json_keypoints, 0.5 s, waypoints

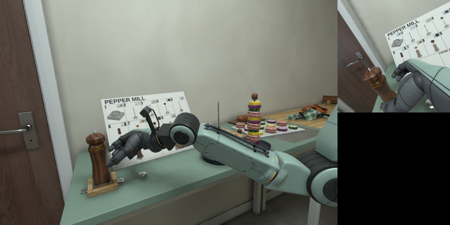R 776 111 100, 71 50 -50, 57 -82 0, 75, tips 20 9 148, 31 103 150, 8 103 150, -14 48 79. Base. Camera 404 488 325, 40 -90 -19, -92 -39 -6
{"arm": {"points": [690.7, 51.4, 160.1, 748.6, 149.7, 99.9, 802.9, 72.0, 99.9], "thumb": [19.7, 9.1, 148.3], "index": [30.5, 102.7, 149.5], "middle": [8.0, 103.1, 149.6], "ring": [-13.7, 48.2, 79.5]}, "base": [0.0, 0.0, 0.000]}

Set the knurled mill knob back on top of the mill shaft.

{"arm": {"points": [667.7, 35.2, 170.2, 725.5, 133.5, 109.9, 779.8, 56.0, 110.0], "thumb": [19.7, 9.0, 148.3], "index": [30.5, 101.9, 150.0], "middle": [7.7, 102.9, 149.9], "ring": [-13.7, 48.1, 79.4]}}
